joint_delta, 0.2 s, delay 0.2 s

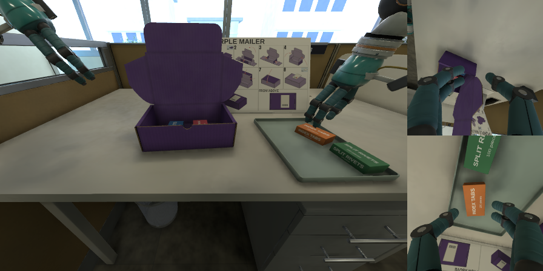R joints 76 78 -61 100 84 -72 -74, 531 -325 68, 14 7 -99, -41 91 1, 60, tips 0 -39 145, 12 38 147, -12 38 146. L joints 113 86 -99 95 125 -56 -130, 551 286 172, 16 -41 -90, 87 49 -7, 38, tips 0 28 145, 12 -27 147, -12 -27 146. Torso joints 420. Base. Head 0 32. Camera 191 0 223, 85 0 -53, 0 -100 0

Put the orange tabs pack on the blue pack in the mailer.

R475472489474471530497501t500499500i500500500m500500500 L500500500501500500500501t500500500m500500500 B500500500
